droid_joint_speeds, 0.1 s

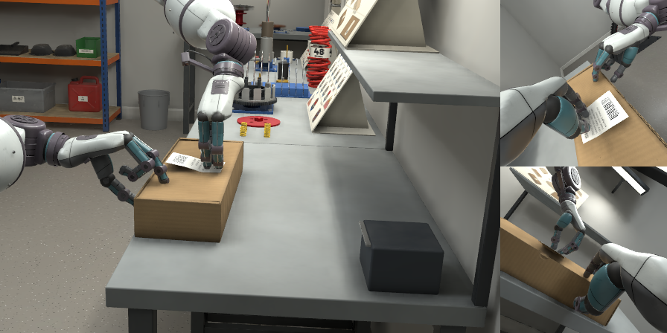R joints 71 50 -87 133 -37 -86 93, 609 -113 801, 68 -4 -73, 73 -3 68, 31, tips 21 23 153, 21 95 155, 9 54 93. L joints 121 33 -108 92 119 -44 -49, 725 -4 836, 1 1 -100, 3 100 1, 7, tips 21 -45 154, 30 -72 155, 6 -73 155. Torso joints 394. Base. Camera 848 -1324 1221, -3 96 -29, 100 5 4

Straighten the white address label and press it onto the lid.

[0.00, 0.00, 0.00, 0.01, -0.01, -0.02, -0.01, 0.86, 0.000, 0.000, 0.000, 0.000, 0.000, 0.000, 0.000, 0.000, 0.000, 0.02, 0.14, 0.04, 0.09, 0.00, -0.06, -0.03, 0.89, 0.000, 0.000, 0.000, -0.002, 0.002, -0.014, 0.000, 0.000, 0.000, 0.000, 0.000, 0.000, 0.00]
